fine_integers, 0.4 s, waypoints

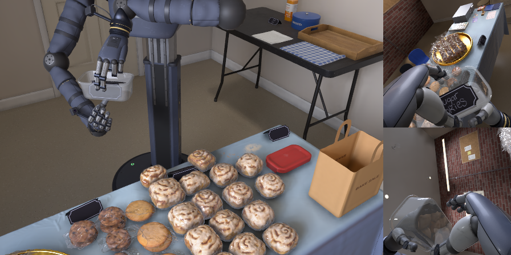R 500 -6 283, -4 50 86, 100 8 0, 92, tips 15 -7 124, 21 100 125, 4 100 125, -12 101 122, -28 100 104. L 497 7 356, 2 -16 -99, -100 -7 -1, 83, tips 14 4 125, 24 -96 125, 6 -93 125, -10 -43 56, -22 -42 51. Camera 1399 461 835, -81 -17 -55, -21 98 1
50040,-552,28272,-3941,-4238,-14525,9163,1520,-666,12415,2103,9972,12539,400,10021,12527,-1248,10061,12160,-2809,10048,10429,49675,652,35596,22212,-20672,1889,8317,1419,361,12472,2397,-9612,12503,598,-9299,12538,-985,-4324,5582,-2210,-4218,5059

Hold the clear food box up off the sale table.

50004,-500,28262,-3952,-4258,-14527,9226,1512,-616,12444,2112,10063,12525,399,10002,12528,-1249,10042,12163,-2812,10093,10425,50044,4,35582,22221,-20665,1983,6806,1619,-1439,12672,2302,-8318,12615,596,-8689,12525,-1005,-4263,5567,-2177,-4220,5050
